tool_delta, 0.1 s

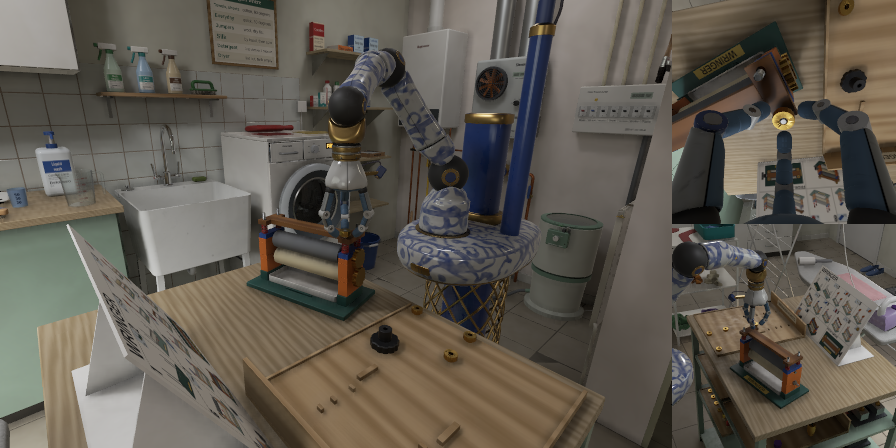R 22 246 735, 0 100 1, 3 1 -100, 34, tips 0 -25 146, 22 13 146, -21 13 147. Base. Camera 444, 0 30 95, 100 -1 0

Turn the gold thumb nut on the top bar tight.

R500501500500500443499t500500500i500500500m500500500 B500500500
